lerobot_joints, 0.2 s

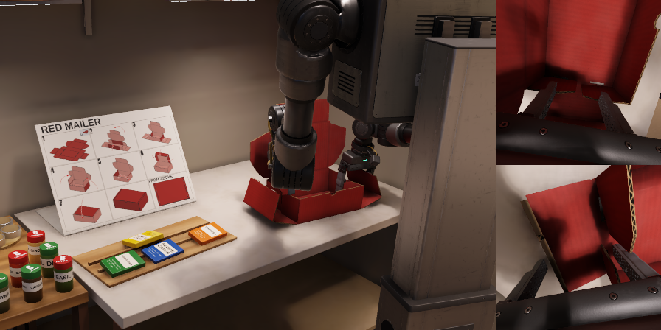R joints 26 -2 -6 61 -27 -80 19, 572 -161 30, 9 7 -99, -24 97 5, 104. L joints 15 -6 -22 87 26 -101 99, 492 108 89, 3 -8 -100, -98 -19 -1, 67. Torso joints 926. Base. Camera -1029 741 741, 89 -30 -34, -31 -95 5
{"right_j1.pos": 25.6, "right_j2.pos": -2.0, "right_j3.pos": -6.1, "right_j4.pos": 61.3, "right_j5.pos": -27.1, "right_j6.pos": -80.1, "right_j7.pos": 19.5, "right_grip.pos": 95, "left_j1.pos": 15.5, "left_j2.pos": -5.6, "left_j3.pos": -22.2, "left_j4.pos": 86.6, "left_j5.pos": 25.7, "left_j6.pos": -100.9, "left_j7.pos": 98.5, "left_grip.pos": 61, "t1.pos": 926.2, "forward.pos": 0.0, "left.pos": 0.0, "turn_left.pos": 0.0}

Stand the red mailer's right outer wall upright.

{"right_j1.pos": 26.2, "right_j2.pos": -2.0, "right_j3.pos": -6.5, "right_j4.pos": 60.2, "right_j5.pos": -26.8, "right_j6.pos": -79.7, "right_j7.pos": 19.5, "right_grip.pos": 95, "left_j1.pos": 15.6, "left_j2.pos": -6.0, "left_j3.pos": -21.3, "left_j4.pos": 85.3, "left_j5.pos": 25.6, "left_j6.pos": -100.3, "left_j7.pos": 97.9, "left_grip.pos": 61, "t1.pos": 925.8, "forward.pos": 0.0, "left.pos": 0.0, "turn_left.pos": 0.0}
